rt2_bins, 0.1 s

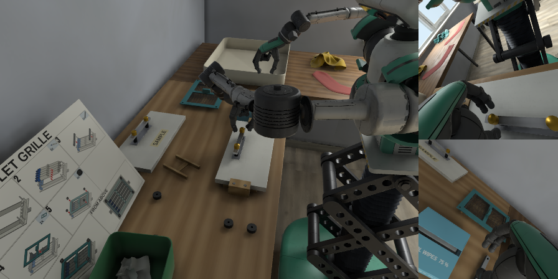R 411 -342 155, 0 -1 -100, 100 0 0, 34, tips 14 23 124, 24 71 126, 7 72 126, -10 40 66, -21 39 60. L 445 -10 78, 0 0 -100, 86 51 0, 32, tips 15 -23 125, 24 -70 125, 6 -70 125, -10 -40 66, -22 -40 59. Camera 334 862 638, 21 -79 -57, -97 -25 0

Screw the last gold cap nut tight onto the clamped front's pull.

0 128 128 128 128 128 128 165 128 128 128 128 128 128 128 128 128 128 128 128 128 128 128 127 128 128 128 129 170 169 128 128 128 128 128 128 128 128 128 128 128 128 128 128 128
